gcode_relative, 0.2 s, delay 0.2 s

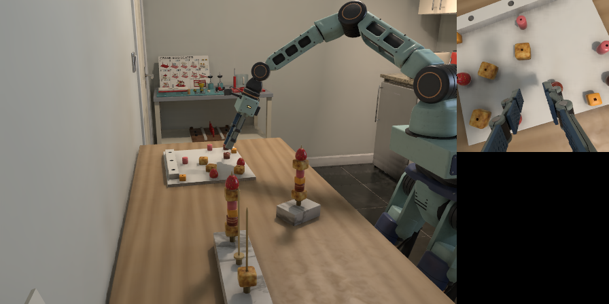R 581 -370 92, 41 0 -91, -1 -100 -1, 37. Base. Camera 793 1010 504, -14 -94 -31, -99 15 -1

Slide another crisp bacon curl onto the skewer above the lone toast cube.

G91 G1 X-0.6 Y-7.4 Z-2.5
